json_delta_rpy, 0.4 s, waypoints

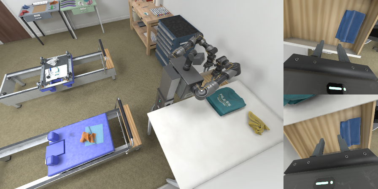R 547 -32 911, 0 -12 -99, -100 1 0, 43. L 547 120 911, 1 -16 -99, -100 0 -1, 43. Base. Camera -638 -629 2081, 18 51 -84, 93 -36 -2

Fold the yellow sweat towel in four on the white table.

{"right": {"position": {"x": 0.0, "y": -0.1, "z": -0.1}, "rotation": {"roll": 0.0, "pitch": 0.1, "yaw": 0.1}}, "left": {"position": {"x": -0.2, "y": 0.2, "z": -0.2}, "rotation": {"roll": 0.0, "pitch": 0.0, "yaw": -0.1}}, "base": {"forward": 43.4, "left": 0.0, "turn_left": 0.1}}
